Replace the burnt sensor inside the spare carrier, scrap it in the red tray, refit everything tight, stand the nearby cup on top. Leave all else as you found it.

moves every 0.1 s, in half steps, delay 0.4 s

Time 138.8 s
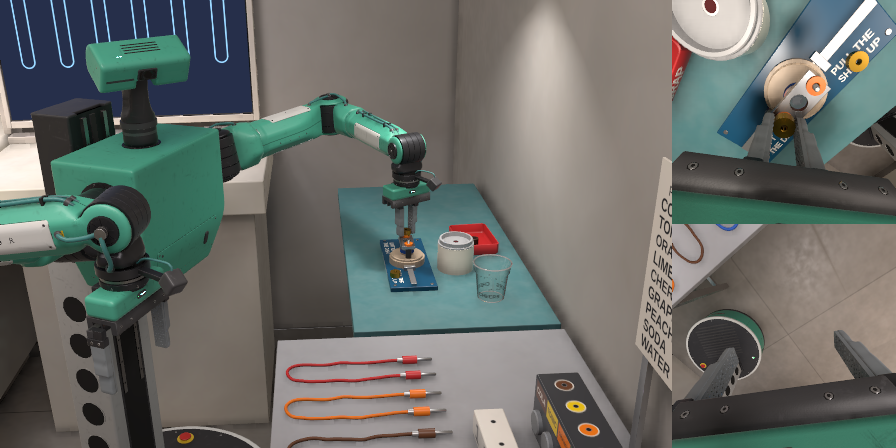C522 R432641469499600500462500408110e341600485 L542684680499600500409500458023e495627760

L498500500500616498500e502500498
L498500500500616498500
L498500500500616498500
L498500500500616500500e502498498
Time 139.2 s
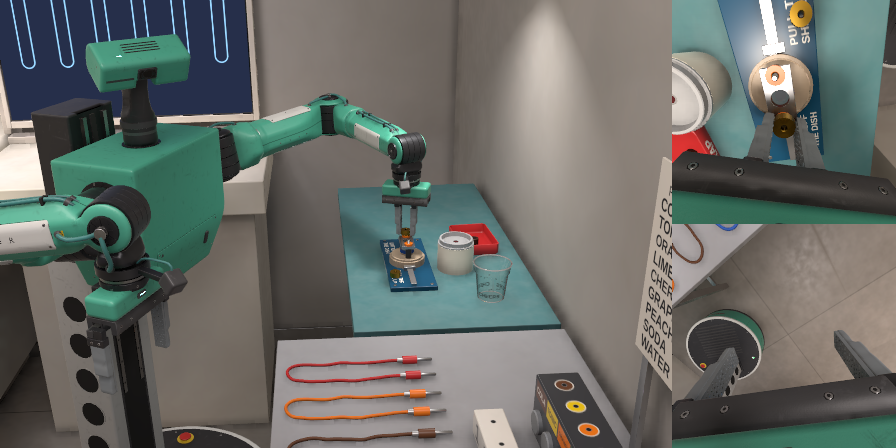C522 R432641469499600500462500408110e341600485 L542684680500600500408500539023e495627760

L498500500500616500500
L498500500500614500500
L498500500500614500500
L498500500500608498500e502500498
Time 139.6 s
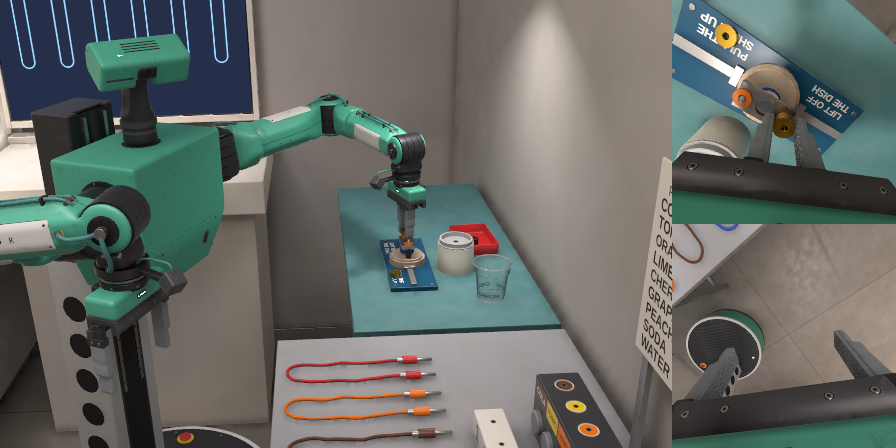C522 R432641469499600500462500408110e341600485 L542684679500600500467500594023e495627760

L498500500500570498500
L498500500500528500500
hold
hold
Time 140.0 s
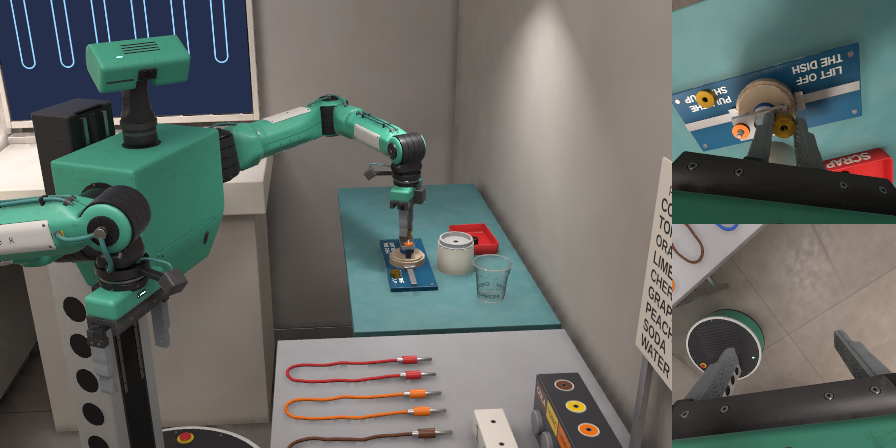C522 R432641469499600500462500408110e341600485 L542684679500600500548500588023e495628760

L498500500500452500510
L498498500500406500509
L498498500500386500500e502494498
L498498502500384500500
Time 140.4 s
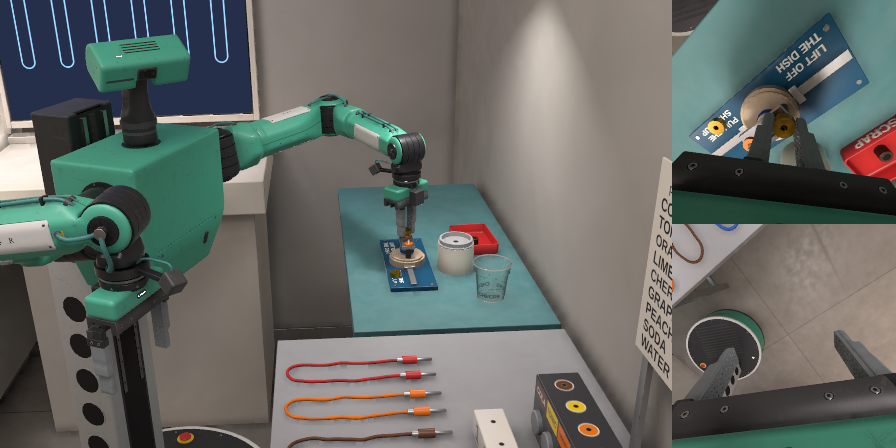C522 R432641469499600500462500408110e341600485 L542684679500600500573500569023e495627760

L498498502500384500500
L498498502500384500500
L498498502500384500500e502494498
L498498500500384500500
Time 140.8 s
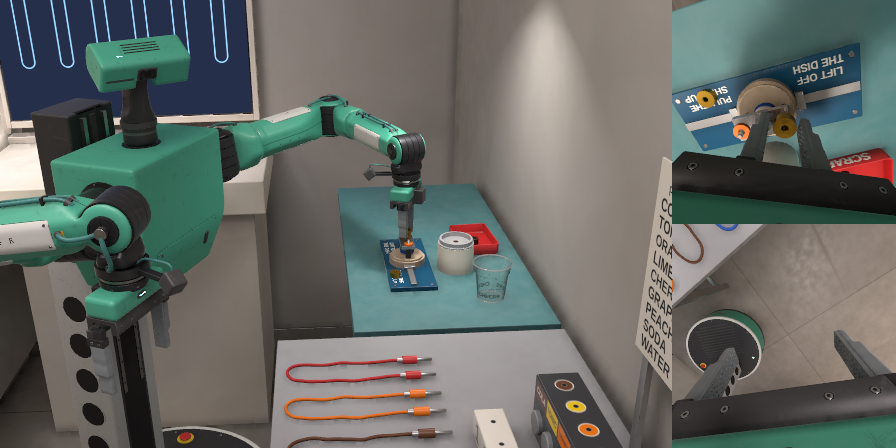C522 R432641469499600500462500408110e341600485 L542684679500600500528500596032e495627760

L498498500500386500500
L498498500500386500500
L500498502500384500500e502500500
L498500502500384500500
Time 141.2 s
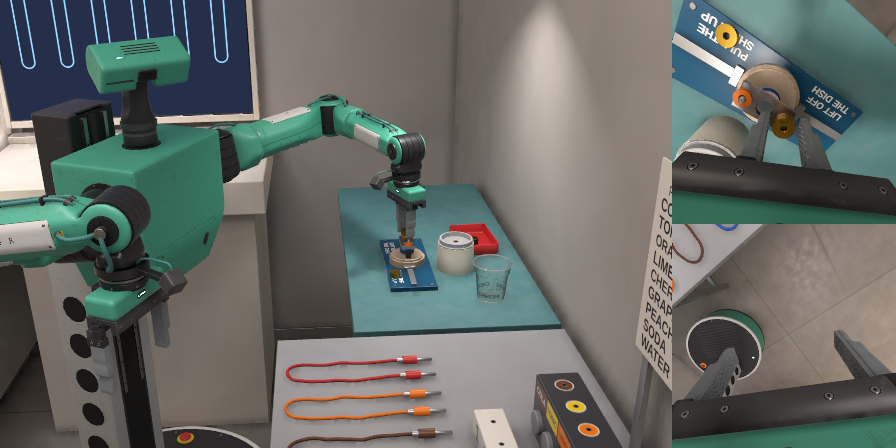C522 R432641469499600500462500408110e341600485 L542684679500600500447500585032e495627760

L498500500500384500500e502492498
L498500500500386500500
L500496500500386498500
L498496502498384500500
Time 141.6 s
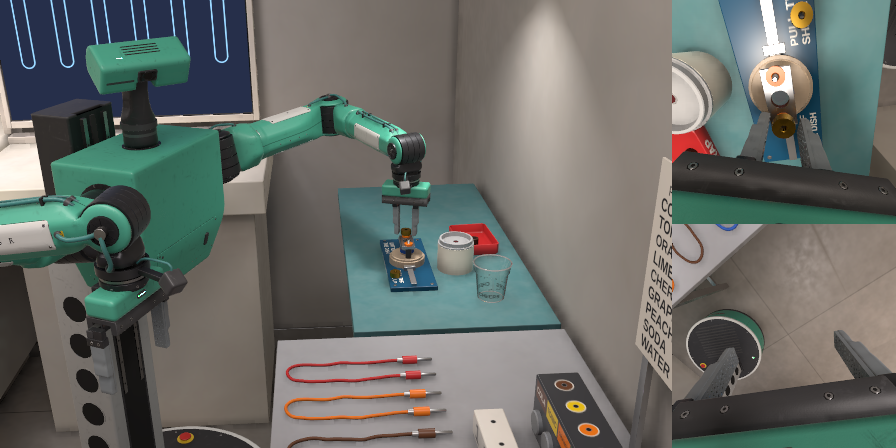C522 R432641469499600500462500408110e341600485 L542684679500600501402500518032e495627759

L498498502498384500500
L498498502500384500500e502498500
L498500500500386500500
L498500500500386500500e502490498
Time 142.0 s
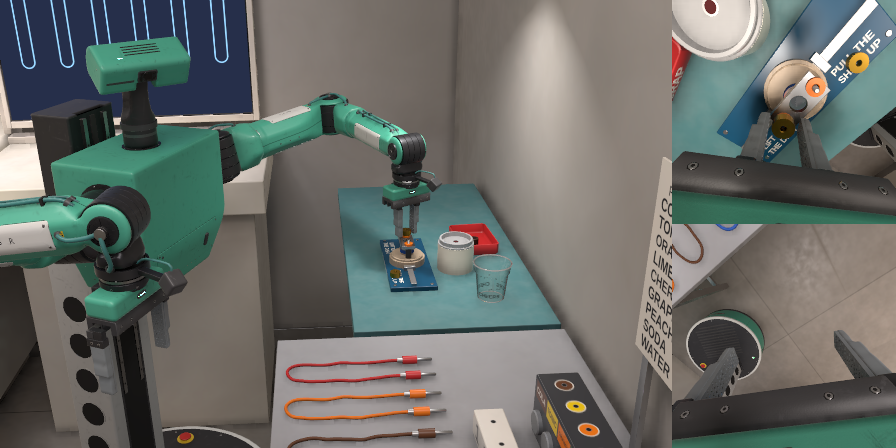C522 R432641469499600500462500408110e341600485 L542684679500600501421500439032e495626759

L498500500498384500500
L498496500498384500500
L498498502500386500500
L498498502500386500500
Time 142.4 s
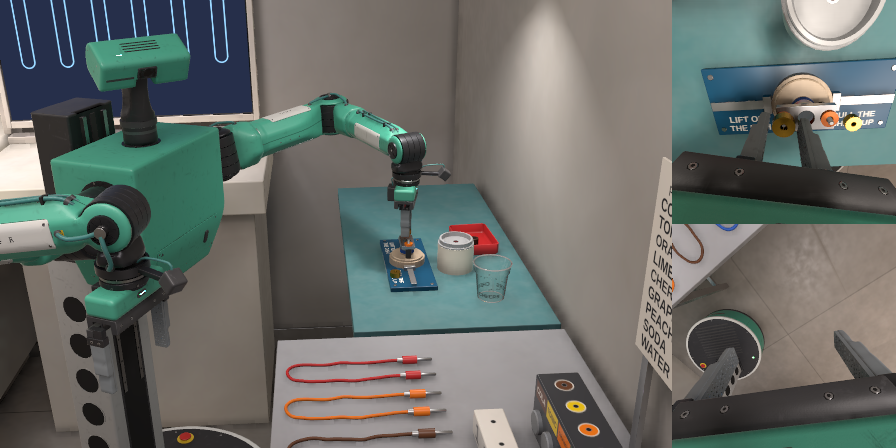C522 R432641469499600500462500408110e341599485 L542684679500600500492500400032e495626759

L498498500500384500500e502494498
L498498500500400500481
L498498500500478498500
L498498502500562498500
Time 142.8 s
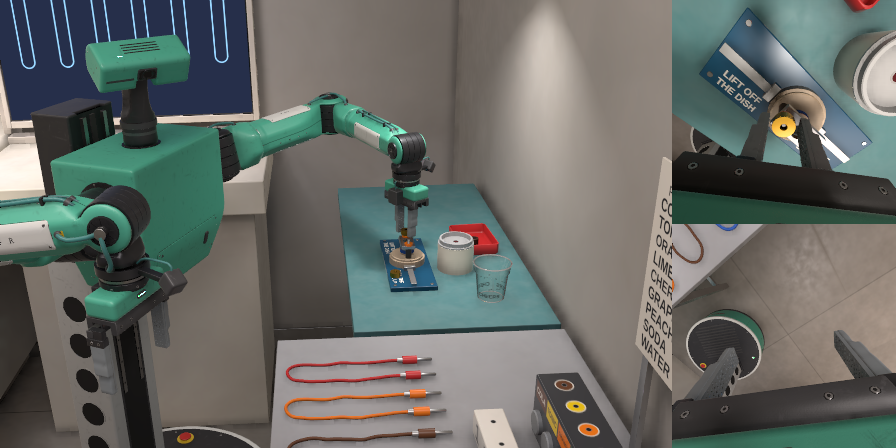C522 R432641469499600500462500408110e341600485 L542684679499600500568500427032e495626760

L498498502500606500500
L498498502500614500500e502496498
L498498502500614500500
L500498500500616500500
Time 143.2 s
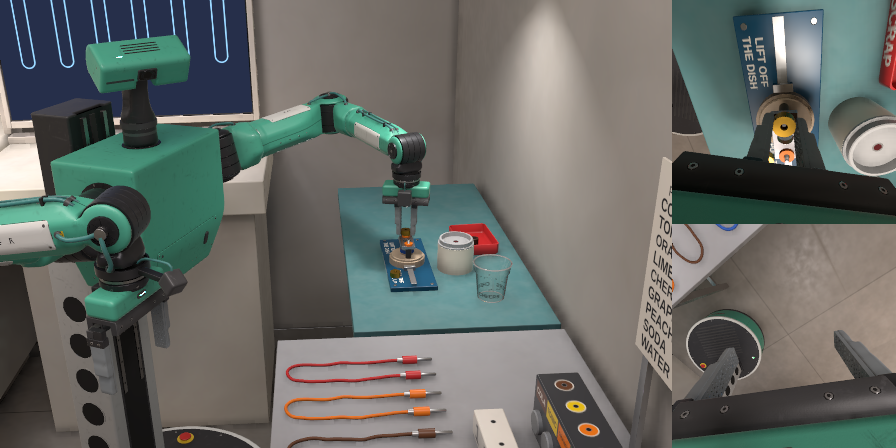C522 R432641469499600500462500408110e341600485 L542684679500600500597500476023e495626760

L500498500500616500500
L500498500500616500500e504500497
L500498500500616500500
L500500500500616500500
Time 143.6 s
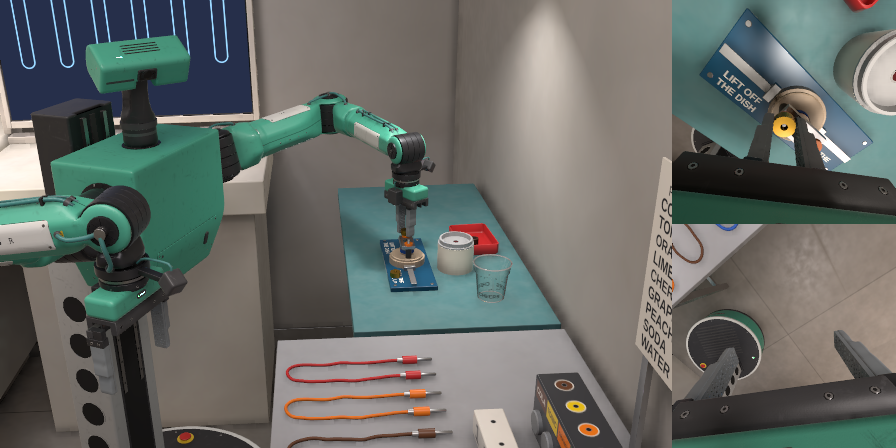C522 R432641469499600500462500408110e341600485 L542684679500600500551500414023e495626760

L500500500500616500500e502496498
L500500500500614498500
L500500500500614498500
L500500498500616498500
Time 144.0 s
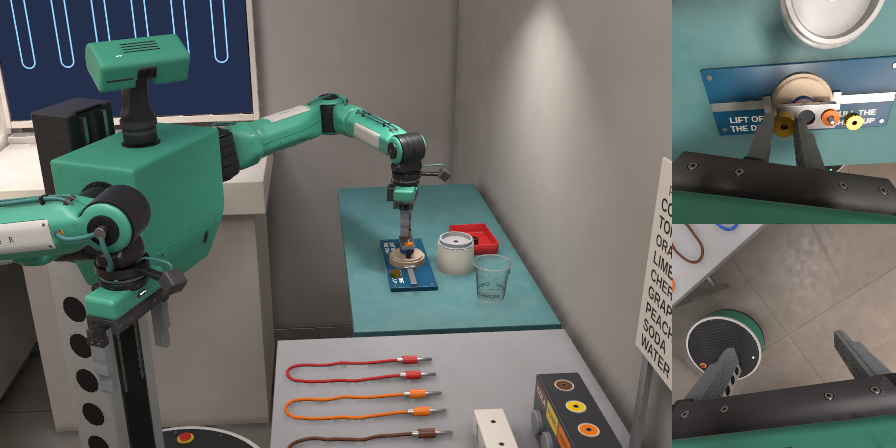C522 R432641469499600500462500408110e341599485 L542684680499600500470500404023e495626760

L500500498500616498500e503496495
L498500498500616498500
L498500498500616498500
L498500498500616498500
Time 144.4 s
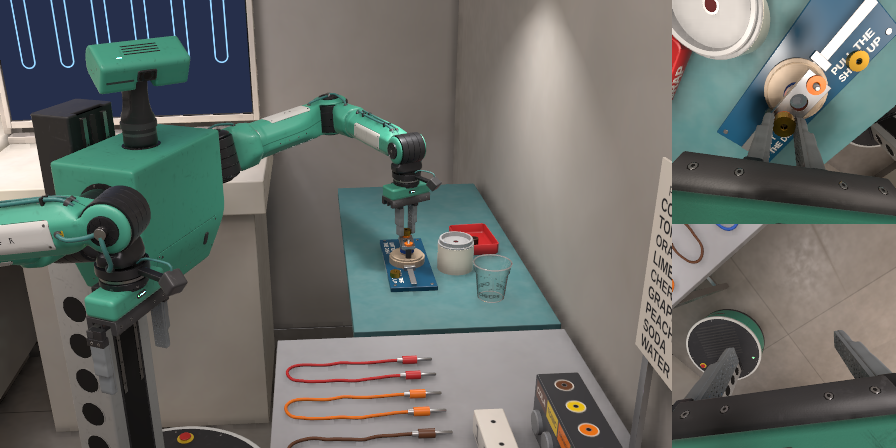C522 R432641469499600500462500408110e341600485 L542684680499600500409500457023e495627760

L498500498500616498500
L498500498500616500500e502500500
L498500498500616500500
L498500498500616500500
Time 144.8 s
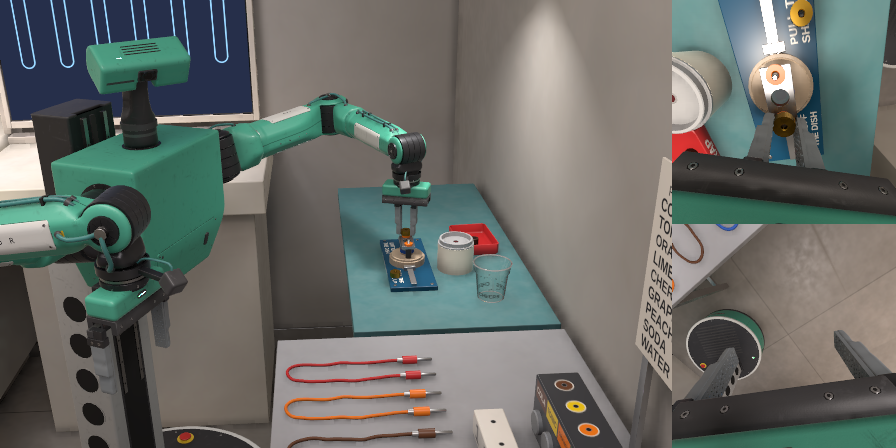C522 R432641469499600500462500408110e341600485 L542684680500600500408500539023e495627760

L496500499500616500500e502498498
L496500499500614498500
L496500501500614498500
L496500501500608500500
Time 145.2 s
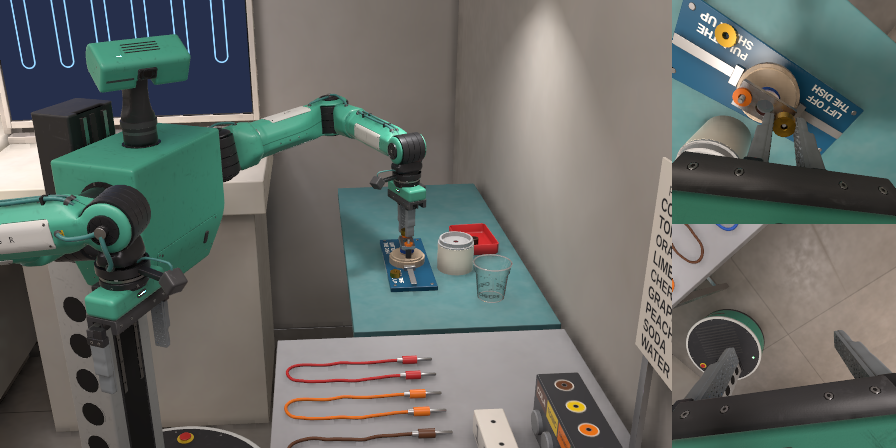C522 R432641469499600500462500408110e341600485 L542684680500600500467500594023e495627760

L496500501500570500500
L496500501500528500500
hold
hold
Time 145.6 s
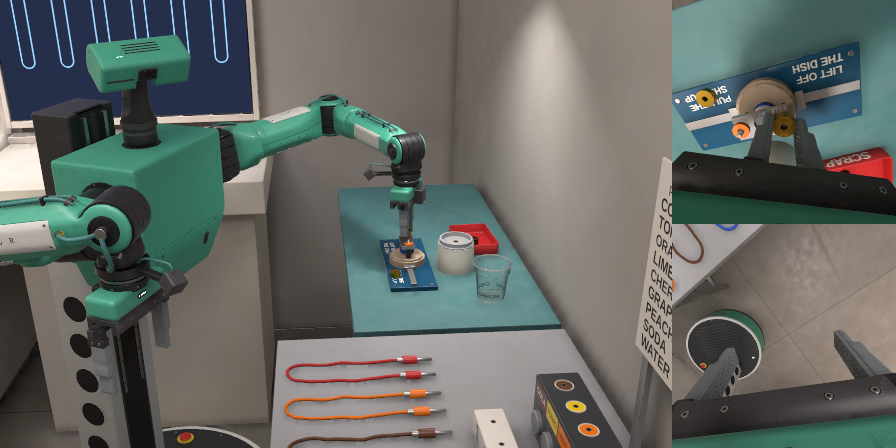C522 R432641469499600500462500408110e341600485 L542684679500600500548500588023e495627760

L496500501500454500510e503492495
L496500501500408500509
L498498502500388500500
L498500502500386500500
